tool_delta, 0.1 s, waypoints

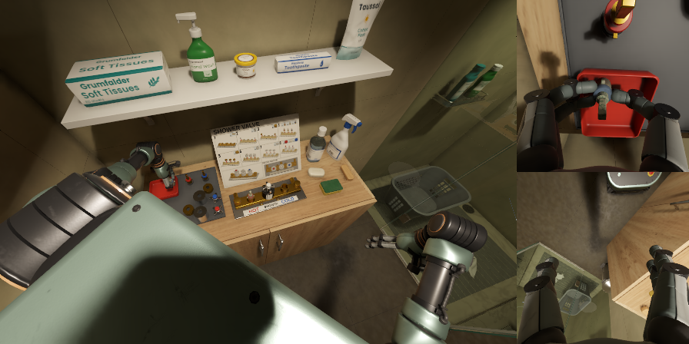R 435 648 137, 0 100 0, -85 0 53, 126, tips 0 -75 146, 12 74 147, -12 74 147. L -433 786 506, 0 100 0, 29 0 -96, 18, tips 0 19 129, 12 -15 130, -12 -17 130. Base. Head 32 54. Camera 1661, 0 81 59, 100 0 0

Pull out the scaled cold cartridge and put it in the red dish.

L499500501500499500511t500506500i500494500m500494500 B500501499 E499500
